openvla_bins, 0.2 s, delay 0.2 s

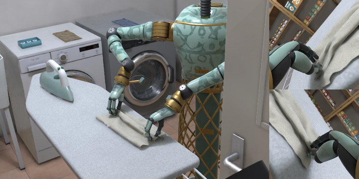R -76 93 1581, -1 94 35, -59 28 -75, 6, tips 13 33 102, 18 53 105, 3 52 105. L 67 170 1386, -18 96 22, 82 2 57, 16, tips 13 -26 104, 18 -54 105, 3 -55 105. Camera 1642, -6 -90 -42

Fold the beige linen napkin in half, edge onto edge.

127 129 127 132 133 127 220 128 119 127 128 134 127 128 137 127 128 128 128 128 128 128 126 128 129 128 128 128 128 128 128 128
